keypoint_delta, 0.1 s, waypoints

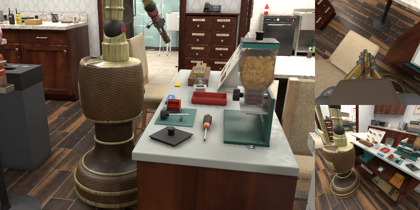R 74 326 2380, 45 87 19, 39 -1 -92, 0. Base. Camera 1241, 0 33 94, 100 0 0

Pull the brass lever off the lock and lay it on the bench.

R500507500500500500500500500 B500500500
